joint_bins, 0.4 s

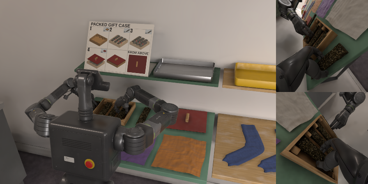R joints 92 19 -82 80 89 -55 -37, 585 48 787, 24 0 -97, 1 100 0, 36, tips 15 21 124, 23 71 125, 7 72 126, -10 42 58, -22 41 52. L joints 73 51 -49 76 100 -80 -80, 591 295 780, 25 -1 -97, 3 100 0, 50, tips 15 -14 125, 24 -79 125, 7 -79 126, -10 -40 66, -21 -39 60. Torso joints 152. Base. Camera -766 -547 1788, 82 29 -50, 31 -95 -5

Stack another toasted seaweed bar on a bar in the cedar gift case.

127 128 128 127 128 128 127 56 127 126 128 128 129 128 128 128 128 128 128 128 128 128 128 128 128 128 127 128 128 127 117 128 124 128 128 132 128 128 132 128 128 128 128 128 128 128 128 128 128 128
